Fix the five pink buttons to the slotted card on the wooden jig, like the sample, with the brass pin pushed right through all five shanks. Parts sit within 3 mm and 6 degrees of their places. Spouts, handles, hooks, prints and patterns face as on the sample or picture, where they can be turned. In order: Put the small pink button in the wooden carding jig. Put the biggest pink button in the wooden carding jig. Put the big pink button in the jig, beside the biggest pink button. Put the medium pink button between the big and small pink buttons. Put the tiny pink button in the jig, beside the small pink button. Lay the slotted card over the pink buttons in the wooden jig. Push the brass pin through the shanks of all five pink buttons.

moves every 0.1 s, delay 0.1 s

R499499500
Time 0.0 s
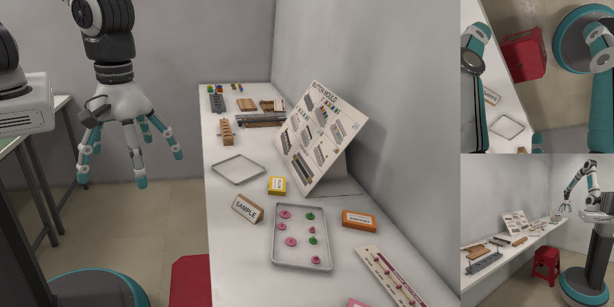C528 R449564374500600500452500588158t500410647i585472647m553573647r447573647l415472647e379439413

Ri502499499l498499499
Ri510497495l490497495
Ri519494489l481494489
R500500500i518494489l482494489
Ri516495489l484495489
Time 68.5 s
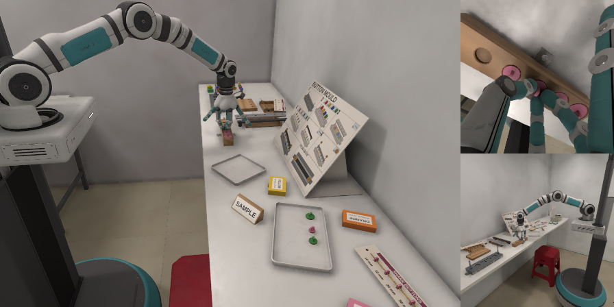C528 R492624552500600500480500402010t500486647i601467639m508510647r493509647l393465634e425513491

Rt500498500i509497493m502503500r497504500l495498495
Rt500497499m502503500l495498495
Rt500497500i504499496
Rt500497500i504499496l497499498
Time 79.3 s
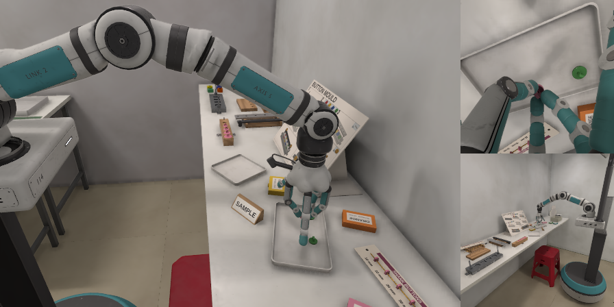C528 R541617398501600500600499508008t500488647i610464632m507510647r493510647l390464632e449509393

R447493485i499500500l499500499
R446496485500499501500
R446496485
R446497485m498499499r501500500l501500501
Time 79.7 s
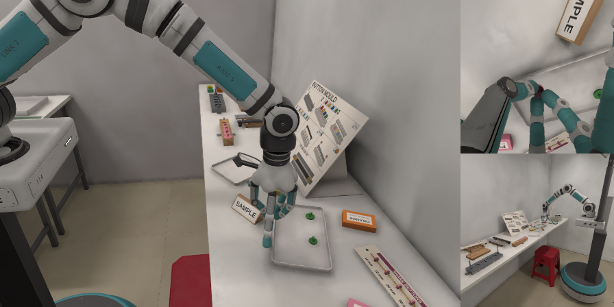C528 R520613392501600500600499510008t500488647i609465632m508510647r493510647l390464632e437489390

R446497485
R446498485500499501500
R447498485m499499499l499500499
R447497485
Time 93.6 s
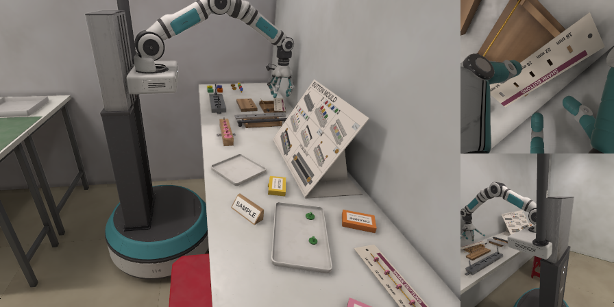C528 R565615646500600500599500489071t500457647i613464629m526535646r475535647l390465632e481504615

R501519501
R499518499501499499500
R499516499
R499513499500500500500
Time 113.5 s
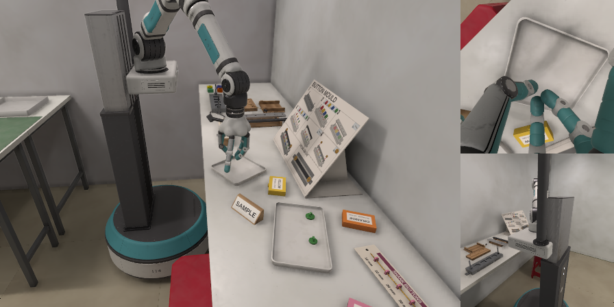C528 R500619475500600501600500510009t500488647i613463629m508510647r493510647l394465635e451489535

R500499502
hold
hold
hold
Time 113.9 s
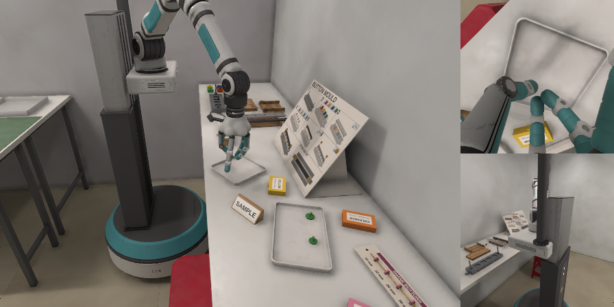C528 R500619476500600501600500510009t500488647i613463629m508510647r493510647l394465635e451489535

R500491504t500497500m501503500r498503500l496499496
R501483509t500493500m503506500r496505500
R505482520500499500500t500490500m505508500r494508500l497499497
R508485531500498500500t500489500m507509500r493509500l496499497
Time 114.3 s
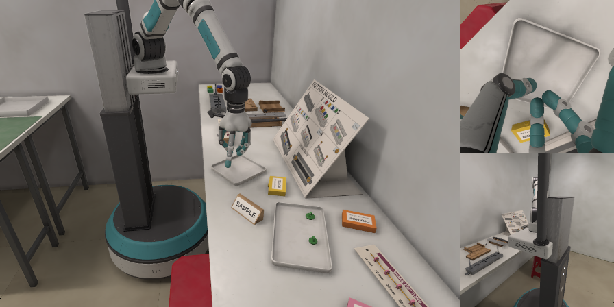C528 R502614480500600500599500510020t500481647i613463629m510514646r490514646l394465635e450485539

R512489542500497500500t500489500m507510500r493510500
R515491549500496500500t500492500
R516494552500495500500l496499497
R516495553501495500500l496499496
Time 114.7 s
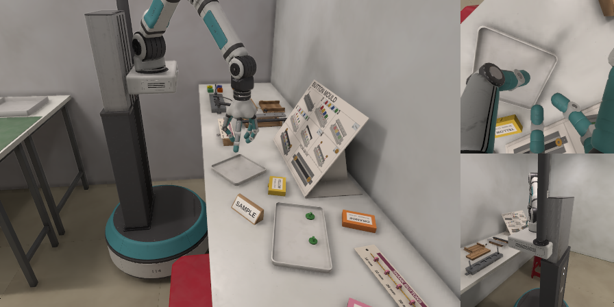C528 R507610496500600500599500515041t500471647i613463629m516523646r483523646l391465633e451480546

R516496553501494500500m501501500
R516496553500493499500
R515496553500492499500
R515496553501491500500
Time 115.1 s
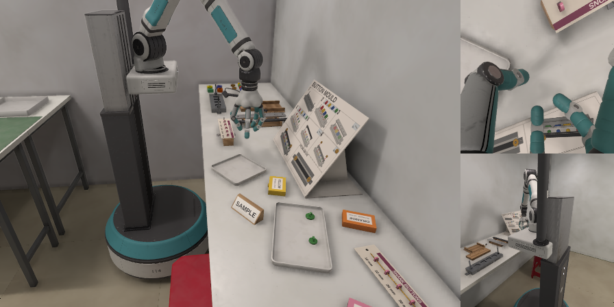C528 R514609519500600500597500524044t500470647i613463629m517524646r483524647l388464630e453476557

R516497553501491500500
R516496553501491500500
R515496553500491500500
R515496553500491500500
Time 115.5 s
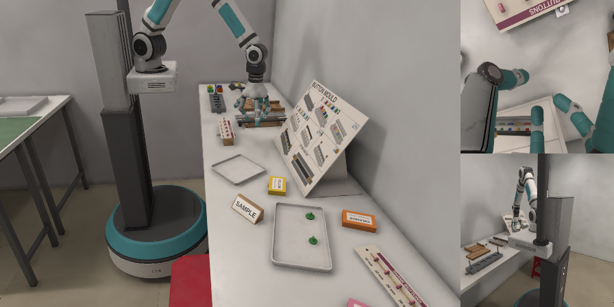C528 R522608542500600500593500537044t500470647i613463629m518524646r483524647l388464629e455473568

R516497553501491499500
R516497552501491499500
R516496552501491500500
R516496553501492500500
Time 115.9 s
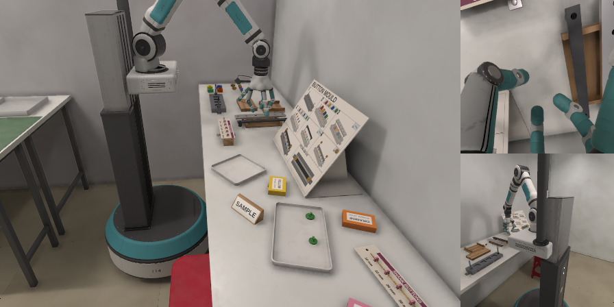C528 R530606568500600500586500551044t500470647i613463629m518524646r483524647l388464629e458473580

R516497552501492500500
R516497552500492500500
R516497552500492499500
R516496552501493499500
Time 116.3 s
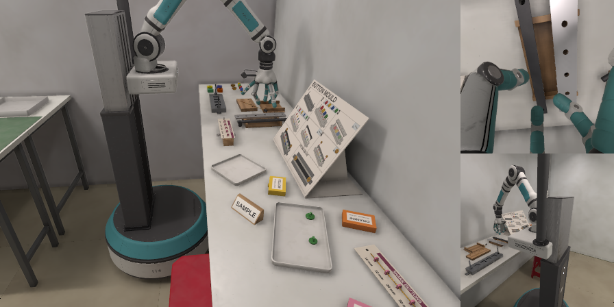C528 R537605591500600499580500560044t500470647i613463629m518524646r483524647l388464629e461475589

R515496552501495500500
R516497551501496500500
R515497547501496500500
R512497541501497500500
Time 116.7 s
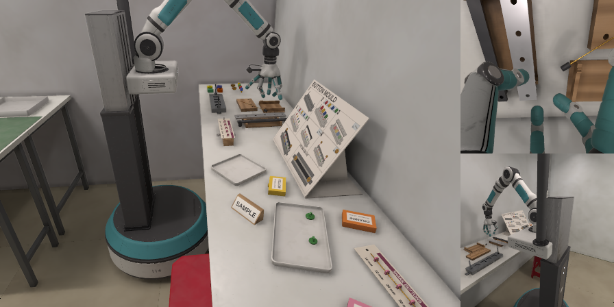C528 R544604610500600500576500565044t500470647i613463629m518524646r483524647l388464629e464478596

R509497533500498499500
R507498524
R504499513501499500500
R501499503
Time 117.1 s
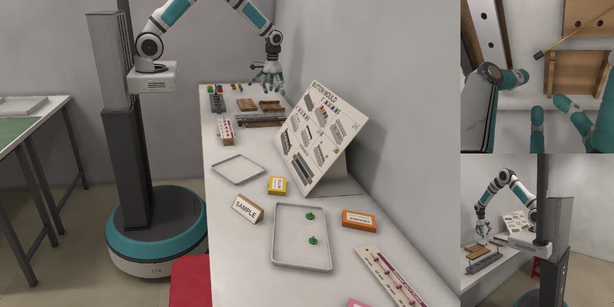C528 R548604624500600499574500567044t500470647i613463629m518524646r483524647l388464629e467481603

hold
hold
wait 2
R499499498
R499499497
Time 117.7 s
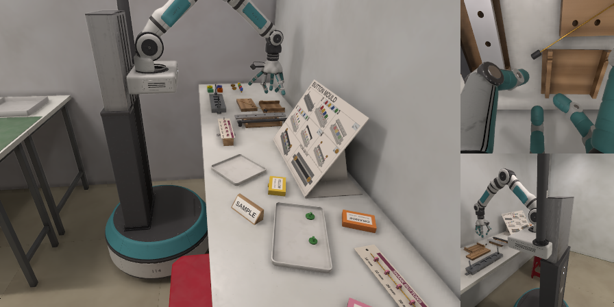C528 R548604624500600500574500568044t500470647i613463629m518524646r483524647l388464629e467482603

hold
hold
hold
R498507496499501501500t500504500m498498500r502497500
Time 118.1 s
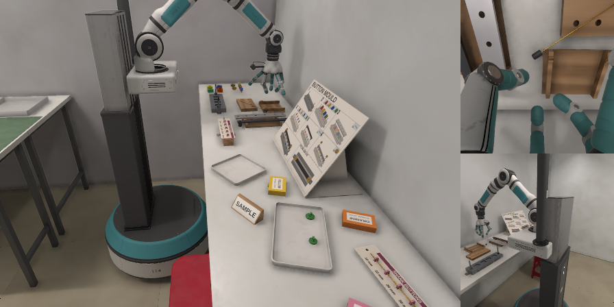C528 R548604623500600500574500568044t500470647i613463629m518524646r483524647l388464629e467481603

R497515493497502502500t500505500m498496500r503496500
R497521491496502503500t500505500m498496500r503496500
R497523491495502503500t500505500m497496500r503496500
R496522492496503503500m497496500
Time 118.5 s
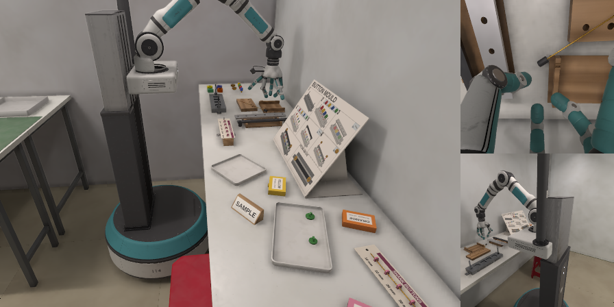C528 R547612620496600495575507565034t500476647i613463629m515520646r486520647l388464629e472486604

R497517493497502502500t500504498i499500501m498497498r502497498l501500501
R498509495498501501500t500501500i501500500m499500500r501499500l500499500
Rm500500501
Rt500499501m500500501
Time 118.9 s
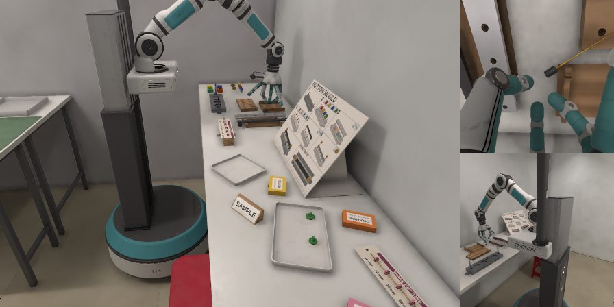C528 R546617618493599492577510563028t500479646i613463629m513518646r487518646l388463629e474489605

hold
R500500499
R501507499
R502516498501500501500
R502521498
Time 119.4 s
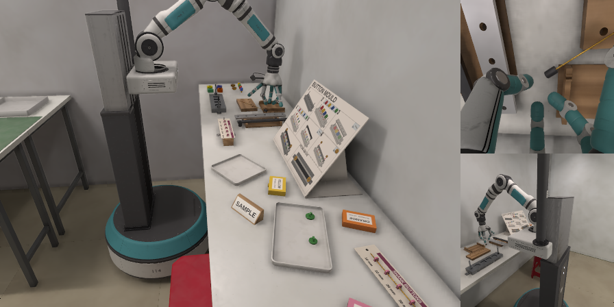C528 R547621618493599492577511563028t500478647i613463629m513518647r487518647l387463629e476492605

R502521498501500501500
R502517498501500500500
R501514499
R499510500
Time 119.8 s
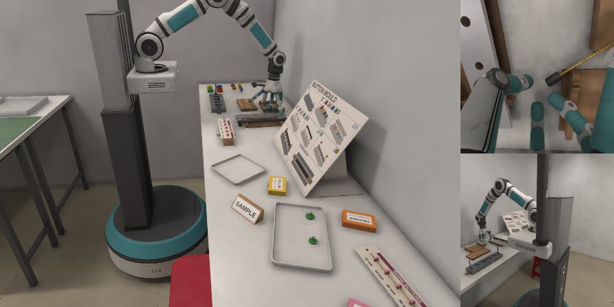C528 R548629618492599493576511564028t500478647i613463629m513518647r487518647l387463629e480497605

R498506501
R496504502
R496502503
R495501504
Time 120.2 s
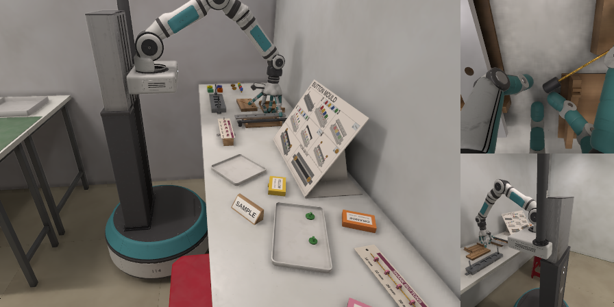C528 R547631619492599493577510564027t500478647i613463629m512517646r487518647l387463629e480498606

R494501504
R494501505
R494501505m503501502
R494501505m504502502
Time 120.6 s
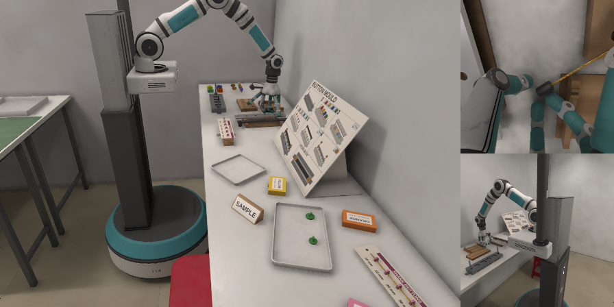C528 R545631621493600494577510563026t500478647i613463629m510516645r487518647l387463629e479497607

R494501504m505502502
R495501503
Rm506503502
hold
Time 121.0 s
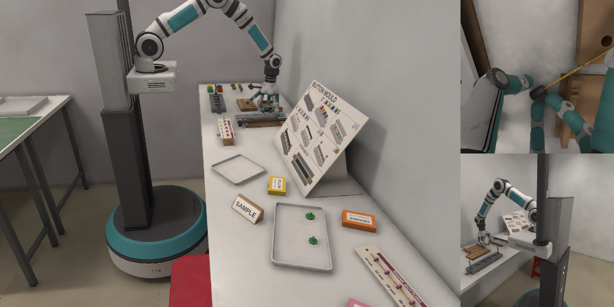C528 R544631623493600494577510563026t500478647i613463629m511516646r487518647l387463629e479497608

Rm506503502
Rt500508501m501500501r503495500
Rm497495500
Rt500508500r503495500
Rt500504499m498495500r503495500
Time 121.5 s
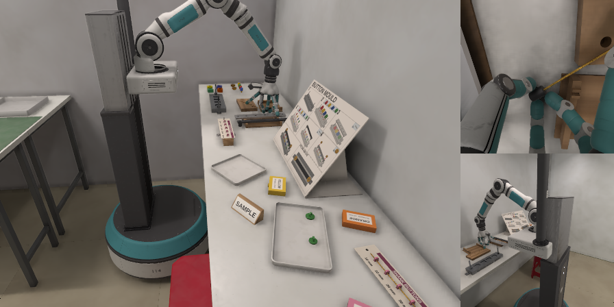C528 R544631623492600494577510564018t500485648i613463629m510514646r489514647l387463629e479497608

Rm497495500r503496500
hold
Rt500501499m497497500
Rm499499500
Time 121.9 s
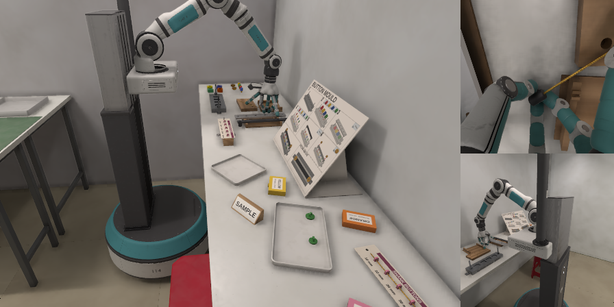C528 R544632623492599493576510564009t500488647i613463629m507509647r492510647l387463629e479497608

hold
Rm500501499
Rm500501500
hold
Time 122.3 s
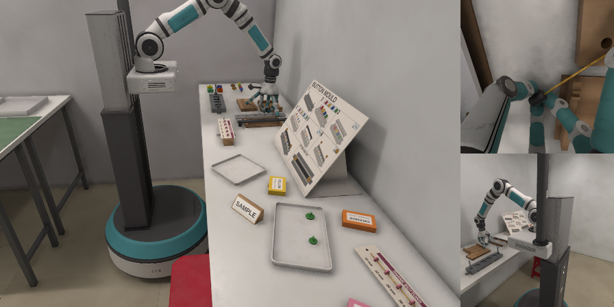C528 R544632623492599493576510564008t500488646i613463629m507509647r492510647l387463629e479497608

hold
R499498499501499501500t500496501m502503500r499503500
R499497499t500493501m504505500r497505500
Rt500494500
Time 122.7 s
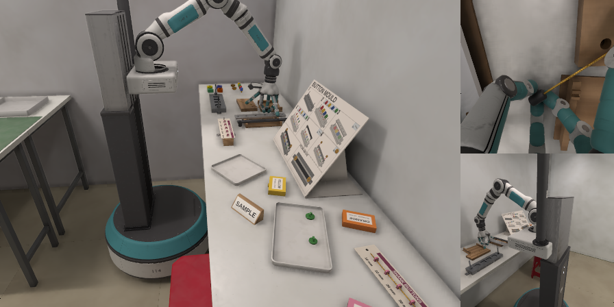C528 R544631623491599494576511564012t500486647i613463629m508511647r492511647l387463629e479497608

hold
Rm501502500r499502500
hold
hold
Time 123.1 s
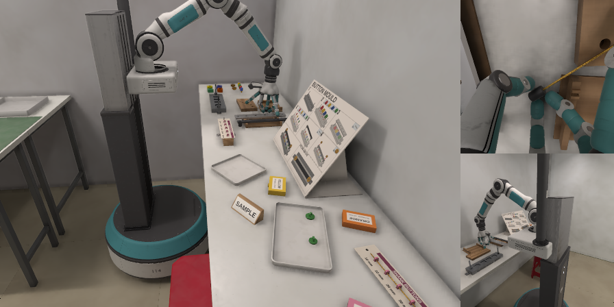C528 R544631623491599494576511564021t500481646i613463629m511515647r489515647l387463629e479497608

hold
hold
hold
hold
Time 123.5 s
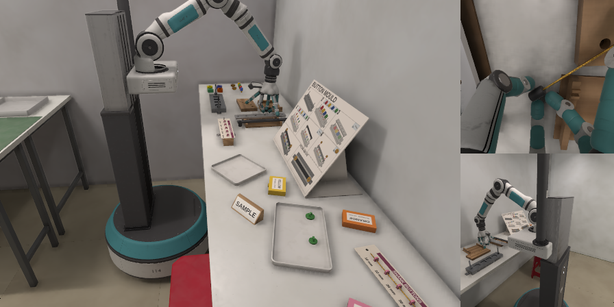C528 R544631623491599494576511564022t500481646i613463629m511515647r489515647l387463629e479497608

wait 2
Rt500506500m497495500r503495500
hold
Rt500505500m497495500r503495500
Rt500503500m497497499r502497499
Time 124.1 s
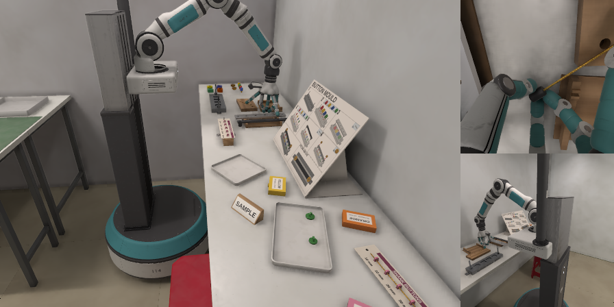C528 R544631623491599494576511564014t500486647i613463629m509512647r491512647l387463629e479497608

Rt500505499m496495498r503495498
Rt500507499m495494498r505493497
Rt500508497m495493497r506492496
Rt500510495m496492496r506491495
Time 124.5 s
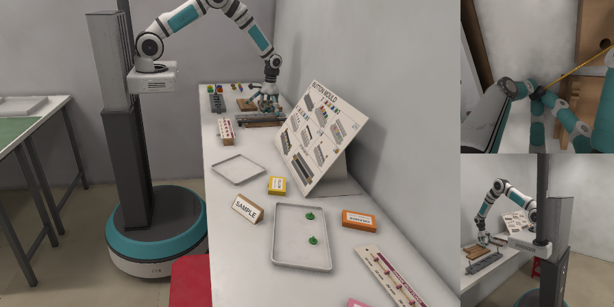C528 R544631623491599494576511564010t500486649i613463629m506510648r493511648l387463629e479497608

Rt500511493m498494496
Rt500510492m500495497r504493495
hold
hold
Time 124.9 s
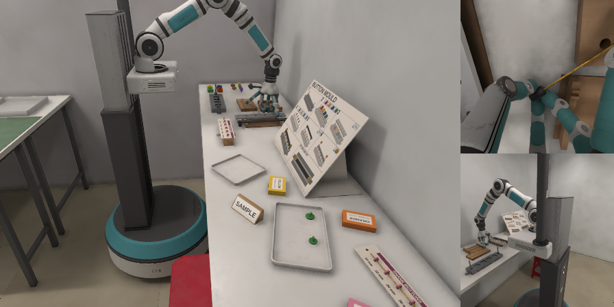C528 R544631623491599494576511564009t500487647i613463629m507510647r494510647l387463629e479497608

R499495499
R499491499t500496503m499502500r499502501
R499489499
R499490499t500495504m499503501
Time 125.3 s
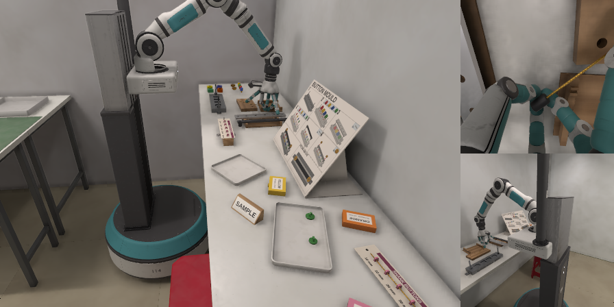C528 R544629623492599494576510564004t500492644i613463629m508508646r494507645l387463629e478496607

hold
hold
hold
hold
R499498497500500497500
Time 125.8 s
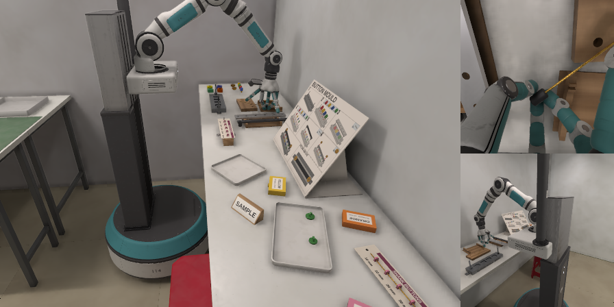C528 R544627623491599494576511564008t500488647i613463629m508510647r493509646l387463629e478494607

R499497495499499495500
R500496493499500495500
R500497492499500495500
R501496490499501494500
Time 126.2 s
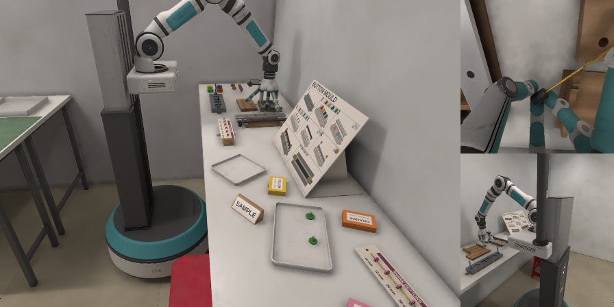C528 R544626621497600493576507564008t500488647i613463629m508510647r493509646l387463629e475491606

R500496489499502494500
R500497488499503494500
R500497488499503494500
R500498488499503497500
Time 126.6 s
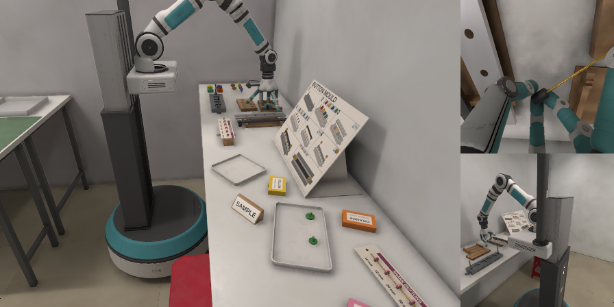C528 R545625617505599491578502562008t500488647i613463629m508510647r493509646l387463629e474489605

R501498488500503499500
R501499488500503500500
R500499488500503500500
R500499488500503500500
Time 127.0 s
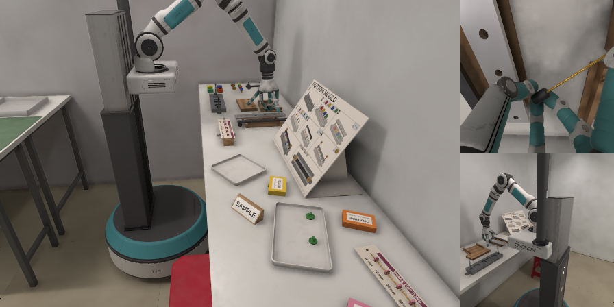C528 R545625612507599490581500559008t500488647i613463629m508510647r493509646l387463629e473488603

R501499488500503500500
R501499488500503500500
R501499488500503500500
R501499488
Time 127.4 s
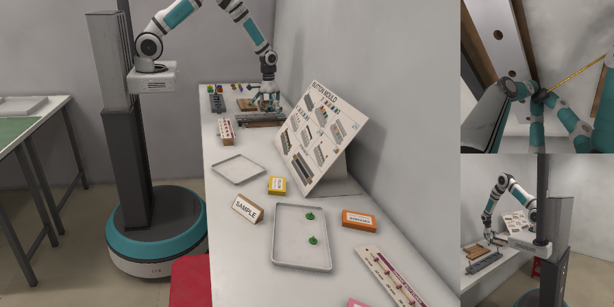C528 R546625607507599490583500555008t500488647i613463629m508510647r493509646l387463629e474488601

R501499488500502500500
R500499489500503500500
R500499491
R500499493500501499500
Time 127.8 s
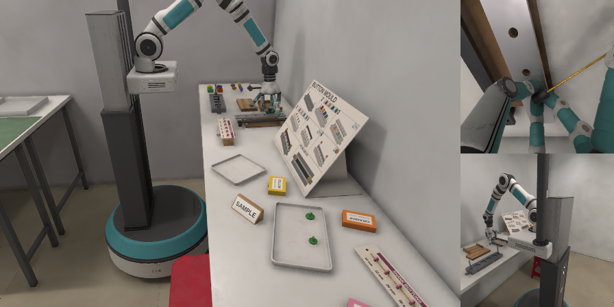C528 R546625602506599490586500552008t500488647i613463629m508510647r493509646l387463629e474488598

R500499494500501499500
R499499496500501500500
hold
hold
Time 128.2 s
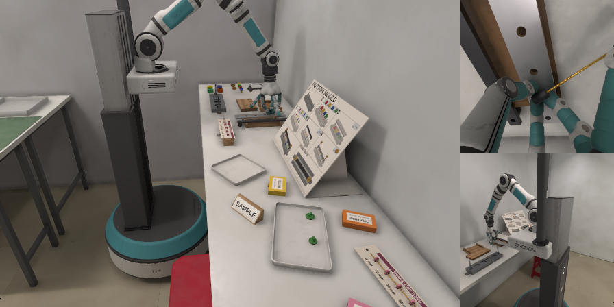C528 R546625601506599489586500551008t500488647i613463629m508510647r493509646l387463629e474487597

R500500500t500499500m500501500r499502500
R500501500t500495500m502504500r497504500
Rt500492500m504507500r495507500
R499500499t500491500m506510500r495507500
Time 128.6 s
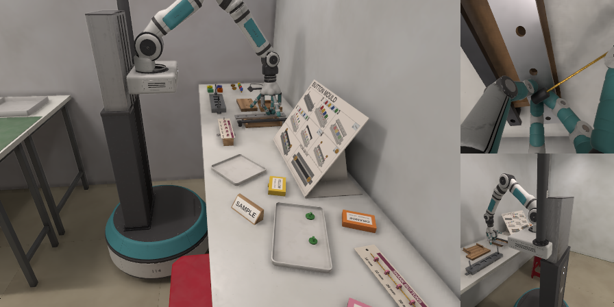C528 R547625601506599489586500551012t500485647i613463629m508511646r491511646l387463629e474488598

Rt500493500m506509501
Rm506507501
Rm505506501
R499499499
